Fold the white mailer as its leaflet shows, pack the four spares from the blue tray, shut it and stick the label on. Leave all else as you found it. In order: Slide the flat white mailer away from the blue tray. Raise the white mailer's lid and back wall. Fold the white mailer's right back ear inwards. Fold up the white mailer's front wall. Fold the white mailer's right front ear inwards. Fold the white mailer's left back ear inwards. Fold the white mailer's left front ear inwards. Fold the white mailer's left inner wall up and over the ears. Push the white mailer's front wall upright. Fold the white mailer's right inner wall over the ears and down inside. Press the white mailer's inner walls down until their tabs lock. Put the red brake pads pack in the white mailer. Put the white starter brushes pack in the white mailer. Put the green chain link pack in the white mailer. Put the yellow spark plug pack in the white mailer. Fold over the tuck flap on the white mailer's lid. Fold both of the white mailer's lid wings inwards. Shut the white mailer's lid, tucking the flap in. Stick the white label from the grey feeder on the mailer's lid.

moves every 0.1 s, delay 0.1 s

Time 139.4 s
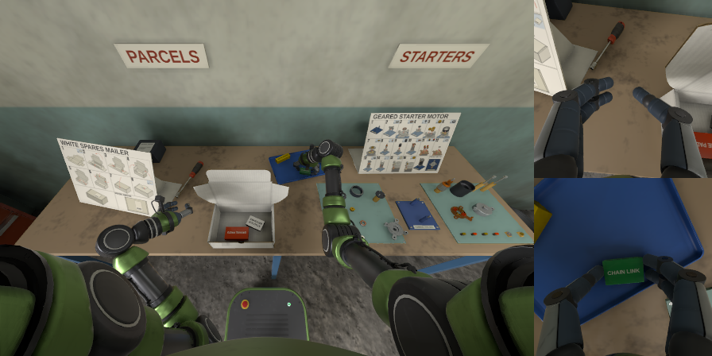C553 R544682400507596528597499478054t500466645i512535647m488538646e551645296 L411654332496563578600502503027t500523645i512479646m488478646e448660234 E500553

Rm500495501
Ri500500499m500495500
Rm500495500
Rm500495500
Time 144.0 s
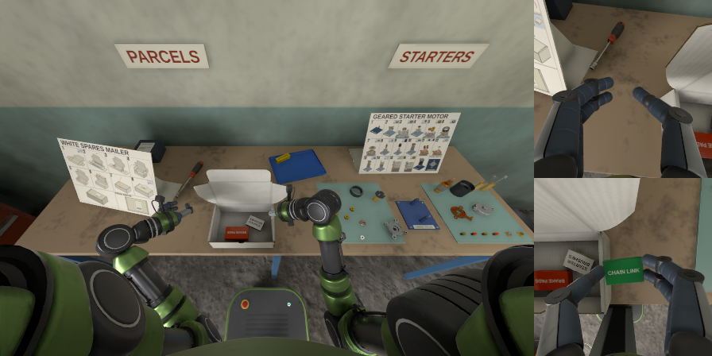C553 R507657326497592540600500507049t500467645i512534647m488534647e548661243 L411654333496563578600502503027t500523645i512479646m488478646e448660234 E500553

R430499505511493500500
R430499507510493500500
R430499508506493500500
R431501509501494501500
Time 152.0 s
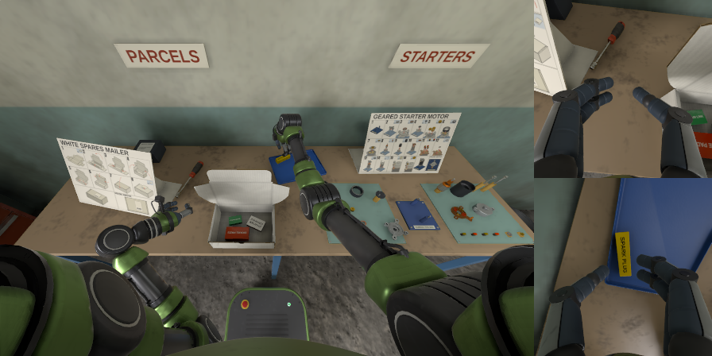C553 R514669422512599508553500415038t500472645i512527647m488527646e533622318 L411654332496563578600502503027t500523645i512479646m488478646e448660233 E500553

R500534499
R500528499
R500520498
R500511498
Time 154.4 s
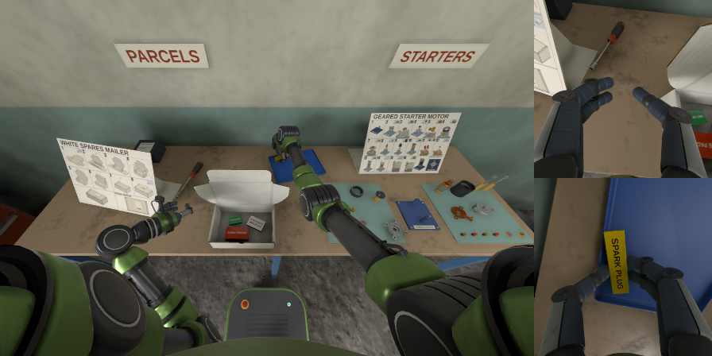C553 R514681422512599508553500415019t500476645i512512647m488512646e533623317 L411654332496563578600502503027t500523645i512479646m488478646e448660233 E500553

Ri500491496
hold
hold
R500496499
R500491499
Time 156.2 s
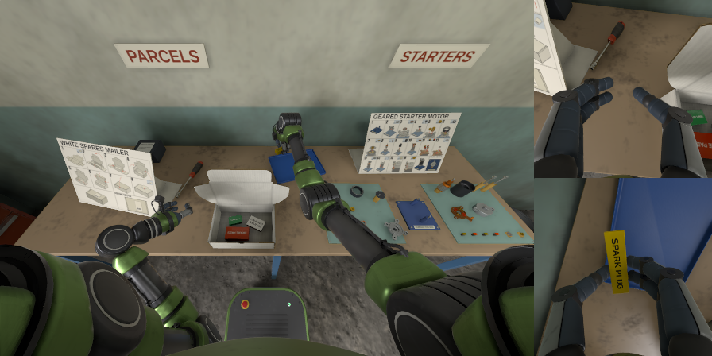C553 R514666422512599508553500415019t500476645i512512646m488512646e533622318 L411654332496563578600502503027t500523645i512479646m488478646e448660233 E500553

R538490470
R546488463
R550487459
R551487458
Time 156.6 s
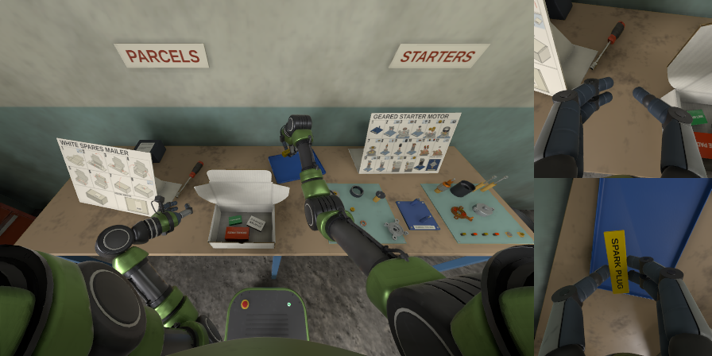C553 R524663414512599508553501415019t500476645i512512646m488512646e539631311 L411654332496563578600502503027t500523645i512479646m488478646e448660233 E500553

R552487458
R552487458
R552487458
R552487458
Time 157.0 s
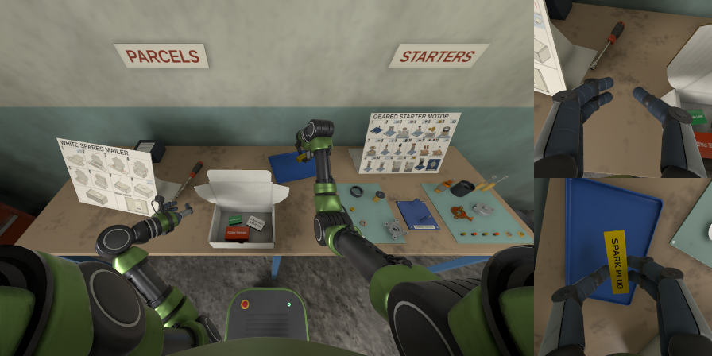C553 R541659400512599508553501415019t500476645i512512646m488512646e546640302 L411654332496563578600502503027t500523645i512479646m488478646e448660233 E500553

R552487458
R547488462
R538490469
R526492478499500500500
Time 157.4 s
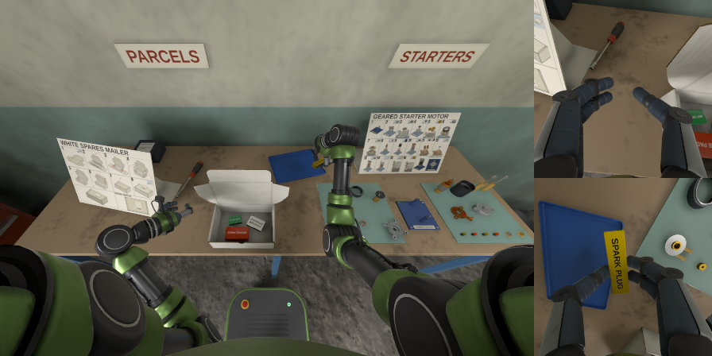C553 R557655387512599508553501415019t500476645i512512646m488512646e553646294 L411654332496563578600502503027t500523645i512479646m488478646e448660233 E500553

hold
hold
hold
hold
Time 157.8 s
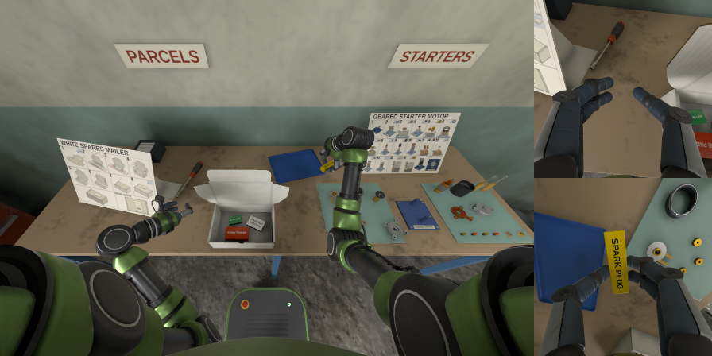C553 R563654382512599508553500415019t500476645i512512646m488512646e555647292 L411654332496563578600502503027t500523645i512479646m488478646e448660234 E500553

hold
B494503500
B483507500
R499498497 B470512500
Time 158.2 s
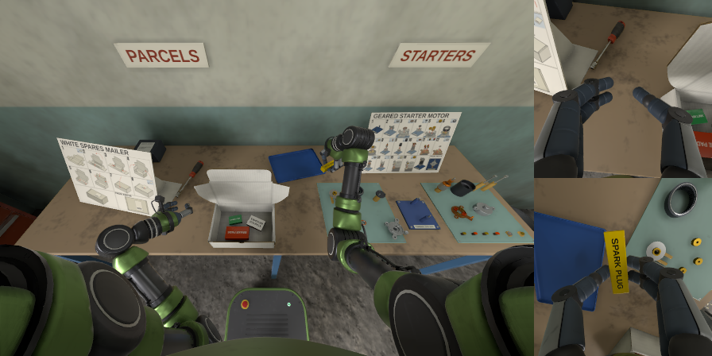C554 R563654381512599507553500415019t500476645i512512646m488512646e555647290 L411654331496563578600503503027t500523645i512479646m488478646e447660231 E500553

B459517501
B451521501
B446523500
B444524500
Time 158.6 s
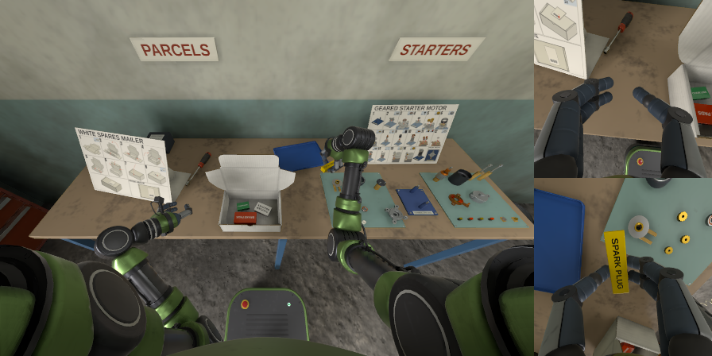C553 R563653381512599508553500415019t500476645i512512646m488512646e557647295 L411654331496563578600502503027t500523645i512479646m488478646e449660236 E500553

B444524501
B447523501
B453520500
B461517500
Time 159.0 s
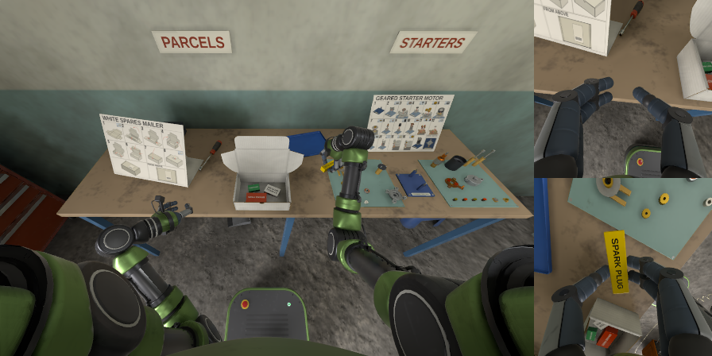C553 R564654382512599507553500415019t500476645i512512646m488512646e557647295 L411654332496563578600502503027t500523645i512479646m488478646e449660237 E500553

B471512500
B483507500
hold
hold
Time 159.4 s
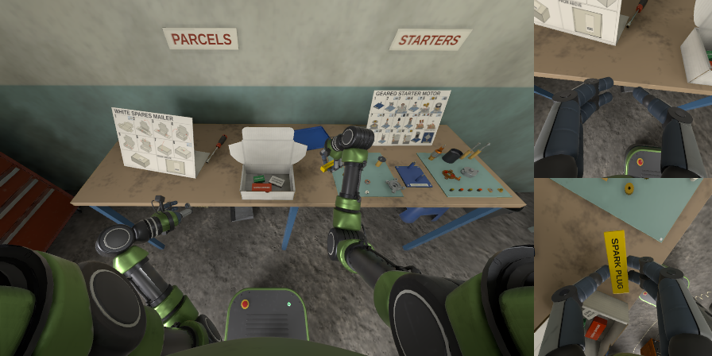C553 R564653383512599508553500415019t500476645i512512646m488512646e556647294 L411654333497562578600502503027t500523645i512479646m488478646e449660236 E500553

hold
hold
hold
hold
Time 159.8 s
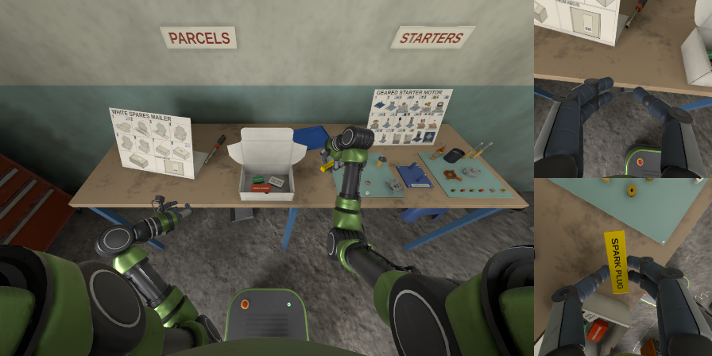C553 R563654382512599507553500415019t500476645i512512646m488512646e555647292 L411654332496563578600502503027t500523645i512479646m488478646e447660233 E500553

hold
hold
hold
hold
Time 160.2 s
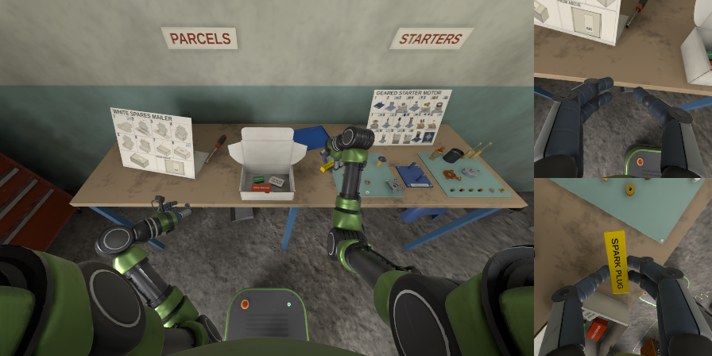C553 R564654382512599507553500415019t500476645i512512646m488512646e556647292 L411654332496563578600502503027t500523645i512479646m488478646e448660234 E500553

hold
hold
hold
R489497496500496500500t500509498i500490496
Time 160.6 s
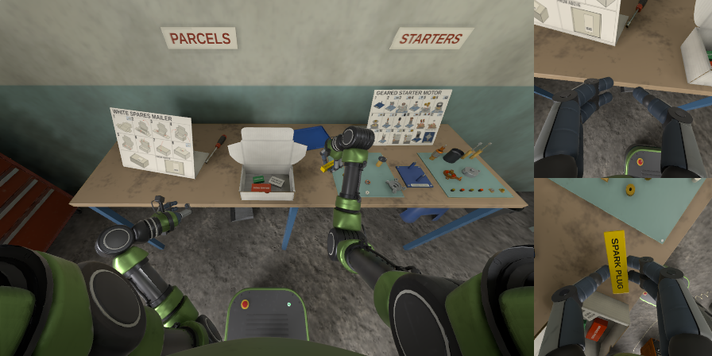C553 R564654382512599507553500415019t500476645i512512646m488512646e556647292 L411654332496563578600502503027t500523645i512479646m488478646e448660233 E500553

R477494493501491500500
R461492490501485500500
R450490487501481500500
R442491487501478500500
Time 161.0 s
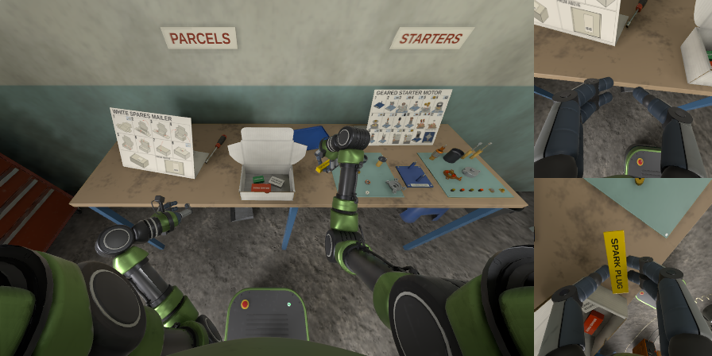C553 R556652380511599509562501421019t500475645i512512646m488512646e554648292 L411654332496563578600502503027t500523645i512479646m488478646e448660233 E500553

R439492488501477500500
R438494490501476500500
R438496492501476500500
R438499493501476500500
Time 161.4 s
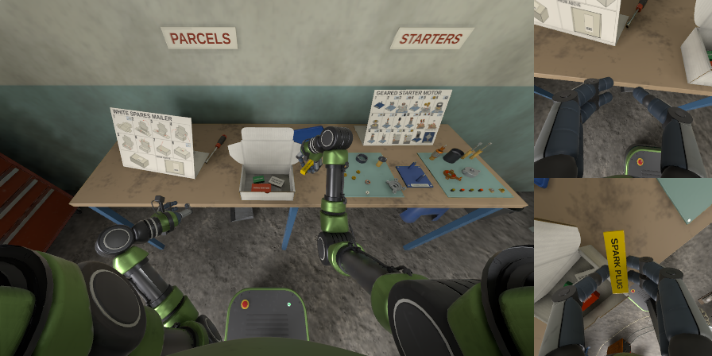C553 R536650377509599513580501440019t500475645i512512646m488512646e548648291 L411654332496563578600502503027t500523645i512479646m488478646e448660233 E500553

R437502493501477500500
R437504493501477500500
R437506492500477500500
R438507492500476500500
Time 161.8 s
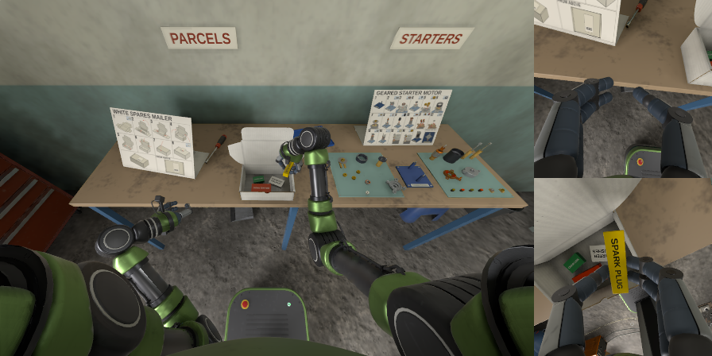C553 R515651375506599516593501463019t500475645i512511646m488512646e541648291 L411654332496563578600502503027t500523645i512479646m488478646e448660233 E500553

R439509492499476500500
R440514492499477500500
R443522493499479500500
R452535493499485500500
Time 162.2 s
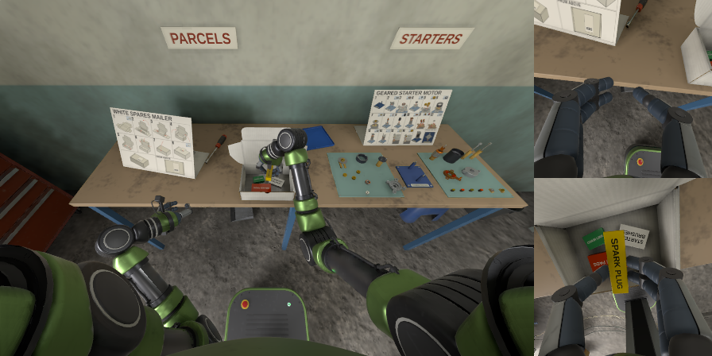C553 R495655373502599516599500489019t500475645i512511646m488512646e534646293 L411654332496563578600502503027t500523645i512479646m488478646e448660233 E500553

R463546495499492501500
R478546496499497501500
R489540497499499501500
R496528498
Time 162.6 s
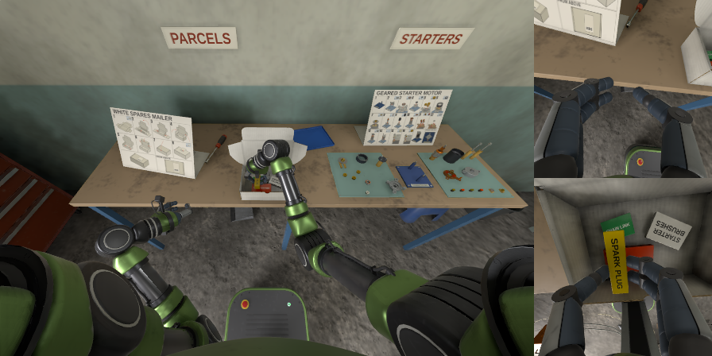C553 R484668372500599514600500498019t500475645i512511646m488512646e530647290 L411654332496563578600502503027t500523645i512479646m488478646e448660233 E500553

R500519499
R501512499
R501508499t500508498i500493497m500494498
Rt500503499i500498499m500498499
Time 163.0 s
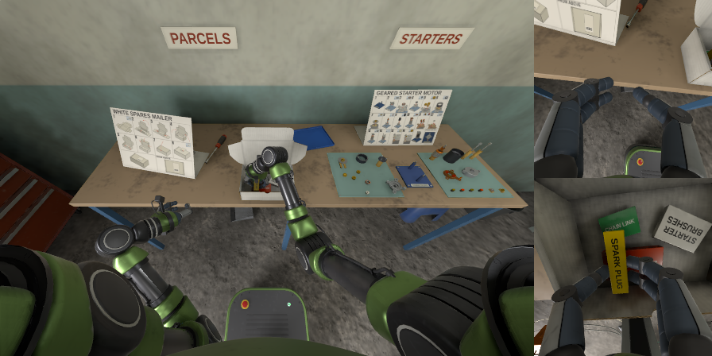C553 R483675372500599514600500499019t500475645i512511646m488512646e531648288 L411654332496563578600502503027t500523645i512479646m488478646e448660233 E500553

Rt500499500i500501500m500501500
R501500499t500498500i500502500m500502500
Rt500497500i500503500m500503500
Rt500496500i500504500m500504500
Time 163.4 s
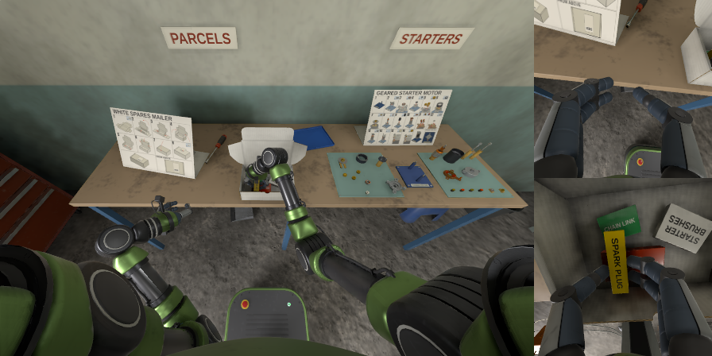C553 R483676372500599514600500499023t500473645i512514647m488514646e531648287 L411654332496563578600502503027t500523645i512479646m488478646e448660233 E500553

Rt500495500i500511500m500511500
Rt500499500i500510500
Rt500502500
Rt500504500
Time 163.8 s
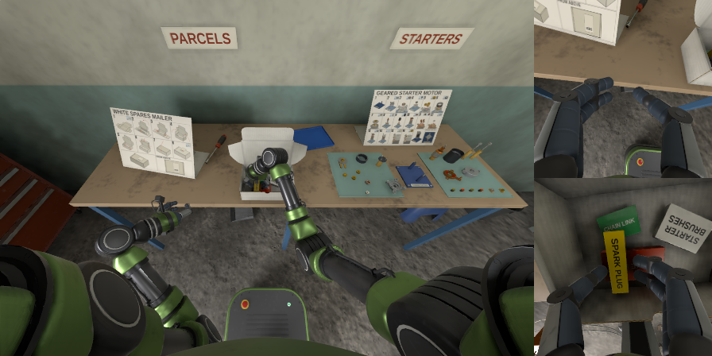C553 R483676372500599514600500499036t500470645i512523647m488523646e531648287 L411654332496563578600502503027t500523645i512479646m488478646e448660233 E500553

Rm500502500
hold
hold
R501487499 L506497504498500496500t500509500i500490500m500491500
R503474499 L511495509496500492500t500517500i500483500m500484500
